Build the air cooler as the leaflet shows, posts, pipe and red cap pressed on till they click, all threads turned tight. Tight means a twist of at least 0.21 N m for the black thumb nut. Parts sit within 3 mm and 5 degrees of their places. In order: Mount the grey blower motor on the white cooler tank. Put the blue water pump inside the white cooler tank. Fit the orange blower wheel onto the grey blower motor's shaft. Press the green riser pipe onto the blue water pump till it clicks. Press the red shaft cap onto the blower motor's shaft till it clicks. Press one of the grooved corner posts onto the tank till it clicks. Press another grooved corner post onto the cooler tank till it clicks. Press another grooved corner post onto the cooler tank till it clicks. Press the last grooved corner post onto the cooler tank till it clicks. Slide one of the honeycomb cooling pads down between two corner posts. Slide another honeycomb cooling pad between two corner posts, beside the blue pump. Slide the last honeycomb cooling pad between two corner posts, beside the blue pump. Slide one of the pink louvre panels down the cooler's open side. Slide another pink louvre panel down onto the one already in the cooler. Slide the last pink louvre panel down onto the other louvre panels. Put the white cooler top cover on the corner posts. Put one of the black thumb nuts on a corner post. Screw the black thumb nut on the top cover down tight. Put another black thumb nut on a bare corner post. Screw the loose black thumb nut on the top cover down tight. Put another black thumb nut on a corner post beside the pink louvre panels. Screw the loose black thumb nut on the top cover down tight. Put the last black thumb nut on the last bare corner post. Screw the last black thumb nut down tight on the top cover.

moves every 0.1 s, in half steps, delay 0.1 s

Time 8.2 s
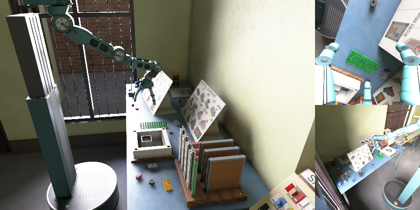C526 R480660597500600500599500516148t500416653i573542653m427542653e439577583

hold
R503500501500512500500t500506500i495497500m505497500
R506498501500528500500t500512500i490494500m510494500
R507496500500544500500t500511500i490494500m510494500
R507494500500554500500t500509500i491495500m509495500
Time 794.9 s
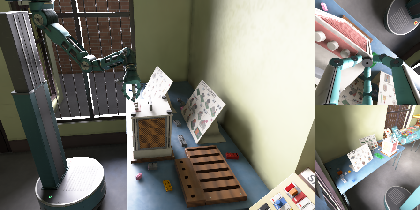C526 R464626529499600500454500589032t500476652i521512652m479512652e395589562

R499500498501404497500
R500500500501438497500
hold
R500500500500496500500
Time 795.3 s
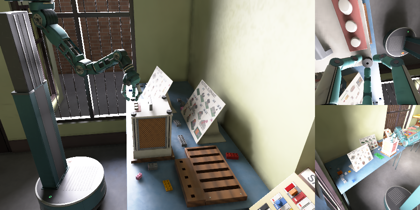C526 R464626529500600500414500552033t500475653i521512652m478512652e391592560

hold
hold
Rt500503500i498499500m502499500
Rt500505500i496498500m507496500
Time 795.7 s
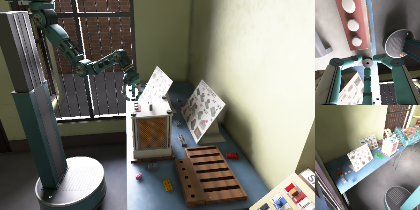C526 R464626529500600500414500551032t500476653i521512652m479512652e391592560

Rt500505500m508495500
R500500500500502500500t500505500i496498500m504498500
R500500500500506500500t500500499i496498500m499500500
R500500500500512500500t500508497i491495496m510494495
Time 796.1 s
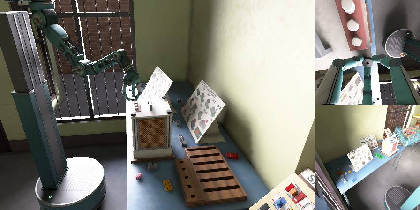C526 R464626529501600500415500553025t500479653i518510653m482510653e391592560

R500500500501530502500t500523488i474485482m529484481
R500500500501550502500t500530482i466480472m536479471
R500500500498562501500i467481474
R498498501497564499500t500527483
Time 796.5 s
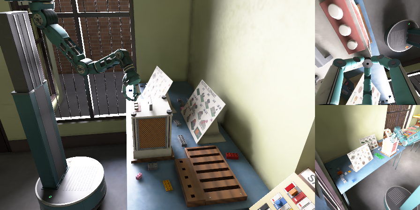C526 R464627529500600501435499576020t500482651i516509651m484509652e393590561

R498498501500564500500t500527484
R501498502500564500500t500529482i466481472m537479469
R501498502500566500500t500532479i463479467m540477464
R501498502500564500500t500535475i459477461m543475458
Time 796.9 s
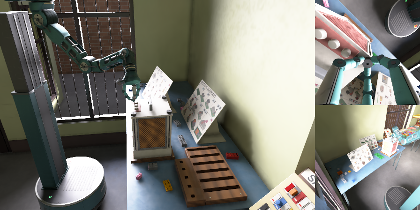C526 R464627529500600500476500597020t500482651i515509651m484509652e398586563

R501498502500564500500t500536474i458476459m544474455
R501498502498564501500t500533478i461478465m542476461
R501496502498564501500t500536474i459477459m545474455
R503496501500564500500i459477459
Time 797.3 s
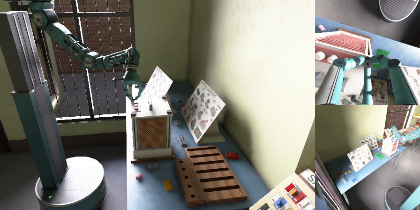C526 R464627529500600500522500598019t500483651i515509651m484509652e405579562

R503496501500564500500i459477459
R502496499500566500500t500532478i461479465m542476461
R502496499500564500500t500535475i458477459m545474455
R502496499500560500500i458477459
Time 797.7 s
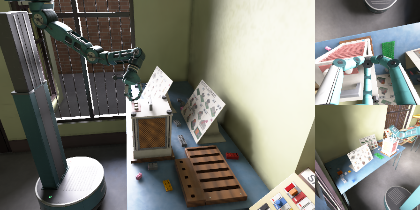C526 R464627529500600499563500578019t500482651i515509651m484509652e411569560

R502496499500540500500i458477459
Ri458477459
Ri458477459
R502496499502500499500i458477459
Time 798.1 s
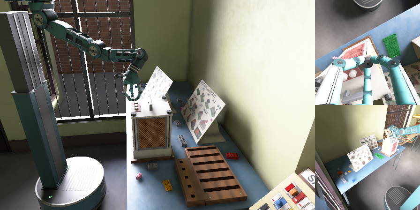C526 R464627529500600499575501566019t500483651i515509651m484509652e414564559

Ri458477459
Rt500528482i465482472m537479469
Rt500510495i486493493m515491492
R502496499500498500500t500499500i500500501m500500501
R502498499500494500500t500499500i501500500m499500500
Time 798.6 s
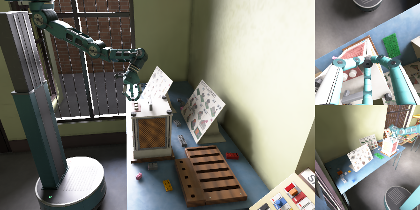C526 R464626529500600500575500566022t500481652i516509652m483510653e414564558

R502498499500492500500t500499499i501500499m499501499
R500500500500494500500t500499499i501500498m499501499
R500500500500488500500t500498500i501501499m497501500
R501502502502456499500t500498500i501501499m498501500
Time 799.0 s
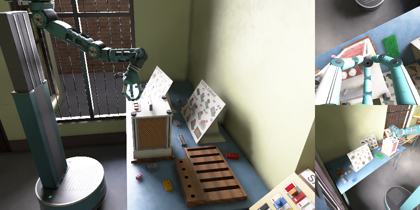C526 R464626529500600500571500570027t500478651i519511652m481511652e413566559

R501502502502420499500
R498502501500402500500m499501500
R496500501498398501500t500499501i501501501m498501500
R496500501498398501500
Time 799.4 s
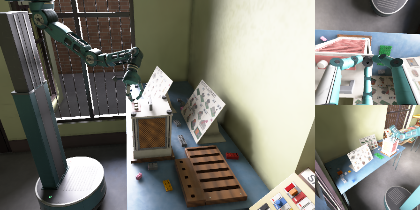C526 R465626530500600501516499599030t500477651i520511651m479512652e404580562

R497500499500398500500i501501501
R499500498500398500500t500499500
R499500498500398500500i501501500
R500500500500398500500t500499500
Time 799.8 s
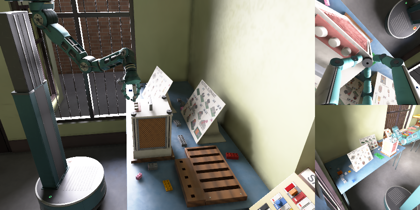C526 R464626530499600500446499584033t500476652i521512652m478513652e395589562

R499500498500406500500
R499500498499440498500
R499500498501476497500
R500500500
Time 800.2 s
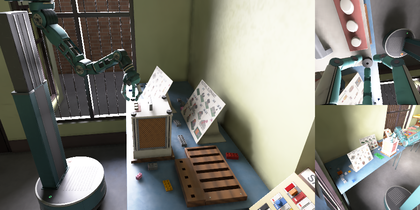C526 R464626529500600500414500552033t500475652i522513652m478513652e391592560

hold
Rt500502500i498499500m502499500
Rt500508500i493496500m507496500
Rt500503499i496498498m505497498
Rt500516493i480488489m521488489
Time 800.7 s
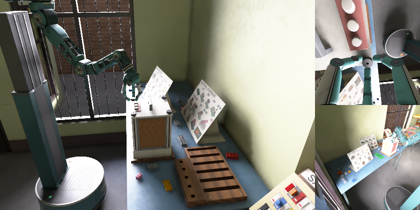C526 R464626529501600500414500552026t500480652i518511652m481511653e391592560

Rt500527484i468481476m533481475
R500498500500504500500t500530481i465480472m536479470
R500498500500510500500t500525485i469482477m532482476
R499498498500532500500
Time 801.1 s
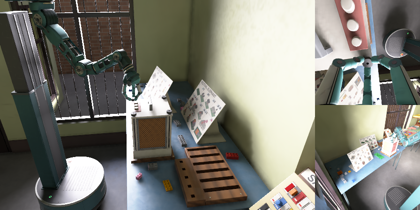C526 R465627530500600500415500553020t500482651i516509650m484509651e391592560

R497498499500556500500
R497498499498568501500t500526484i467481475m533481474
R498498501498570501500t500529481i464479470m536479469
R497498499500572500500t500532477i461477464m539477463
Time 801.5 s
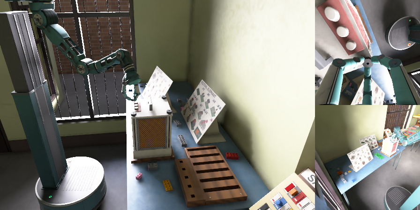C526 R465627529500600500441500581020t500483650i516509650m484509651e395589562

R497498499500572500500t500534476i459476461m540477461
R498498501500572500500
R498496501500570500500t500533477
R497496502500572500500
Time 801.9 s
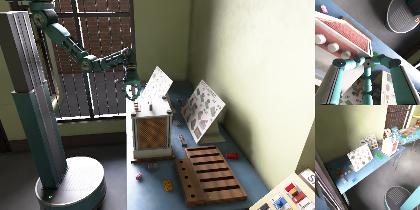C526 R465627529500600500488500599019t500483650i517510650m485509650e401584563

R497496502500572500500
R498496501500572500500
R498496504500568500500
R498496504500546500500
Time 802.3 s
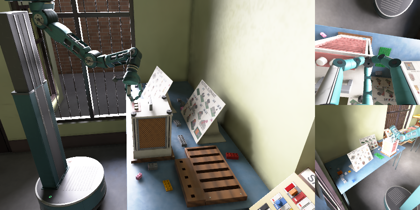C526 R465627529500600500536500593019t500484650i517510651m485509650e408575561

hold
R499496503500506500500
R499496503500504500500
hold
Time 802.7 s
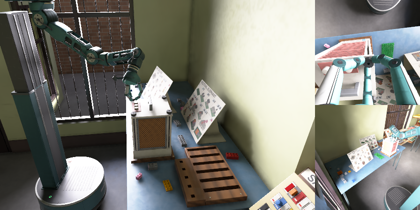C526 R464627529500600500548500588019t500484650i517510651m485509650e409573561

hold
Rt500525484i466480473m533482474
R499498503t500509496i487492494m513493494
Rt500499500i500500501m500500501
Rt500499500i501500500m499500500
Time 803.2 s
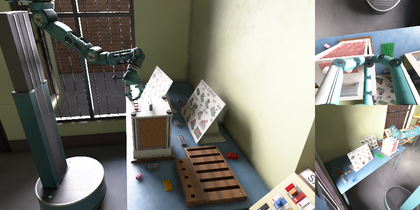C526 R464626529500600500549500587022t500482651i518511652m484509651e409573561

Rt500499499m499501499
Rt500499499i501500499
R501502502
hold
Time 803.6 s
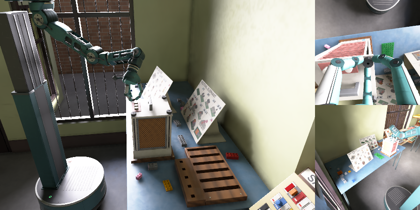C526 R464627529500600500549500587026t500480650i519511651m482510651e409573561

Rt500501500
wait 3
R500498500
R498488501t500502499
R498478501
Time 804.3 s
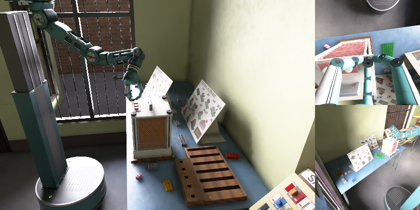C526 R464626529500600500549500587026t500480650i519511651m482510651e409573561

R500466500
R500462500t500499501m499501501
R500472500t500496502i501501501m497502501
Rt500495502i502501501
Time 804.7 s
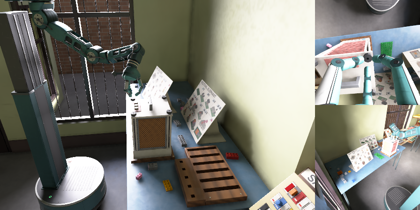C526 R464619529500600500549500587026t500480651i520511651m481511651e410572561

Rt500495502m497502501
hold
R502496499t500495501i503502501m496502501
R512470492t500491500i508505500m492504500
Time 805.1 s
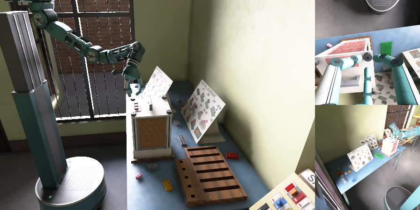C526 R464619529500600500549500587034t500475652i522512652m478513652e410572561

R521442484i507504500m493504500
R531420477i505503500
R532416476
R529424479
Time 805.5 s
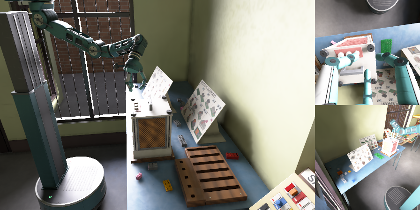C526 R470605525500600500549500587049t500467652i528516652m471517652e416560558

R522442486
R512466492
hold
hold
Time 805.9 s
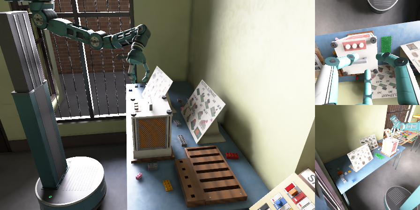C526 R473596523500600500549500587050t500467652i528516652m471517652e419551556

hold
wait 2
R503500501
hold
hold
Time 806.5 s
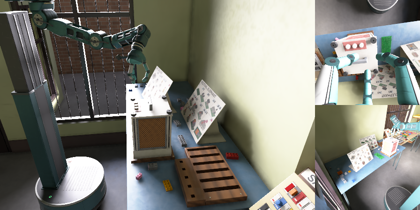C526 R473597523500600500549500587050t500467652i528516652m471517652e419550556

hold
hold
hold
hold
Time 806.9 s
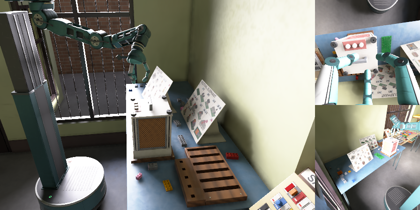C526 R473597523500600500549500587050t500467652i528516652m471517652e419550556

hold
hold
hold
hold
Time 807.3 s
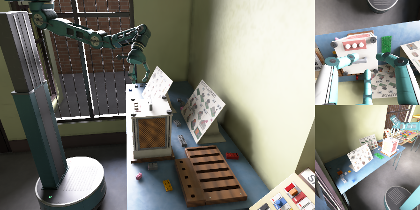C526 R473597523500600500549500587050t500467652i528516652m471517652e419550556

done
